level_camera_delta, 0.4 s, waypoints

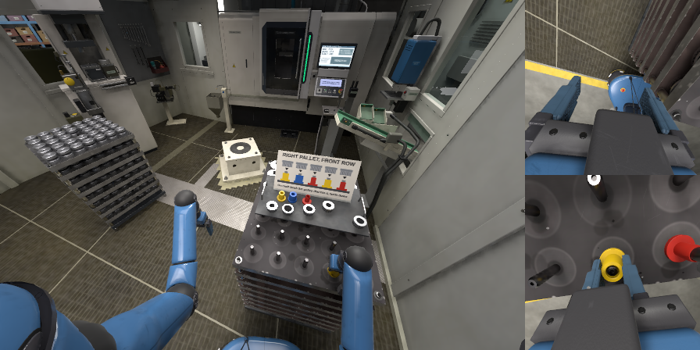R 298 759 274, 5 97 23, 97 0 -23, 31. L -289 733 426, 0 100 0, 100 0 -7, 94. Base. Camera 911, 0 67 74, 100 0 0

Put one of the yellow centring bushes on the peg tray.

R500516499500500500516 B500500500
